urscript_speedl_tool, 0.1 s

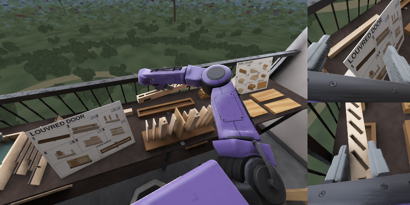R 110 440 558, 75 57 34, 42 0 -91, 34. L -538 305 165, 43 49 76, 82 15 -56, 94. Base. Camera 1483, 0 73 68, 100 0 0

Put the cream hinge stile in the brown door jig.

speedl(in_tool([-0.189, 0.002, 0.130, -0.19, -0.01, 0.12]), a=5) # right
rq_move(255) # right
speedl(in_tool([0.000, 0.000, 0.000, 0.00, 0.00, 0.00]), a=5) # left
rq_move(0) # left
set_base([0.000, 0.000, 0.00])
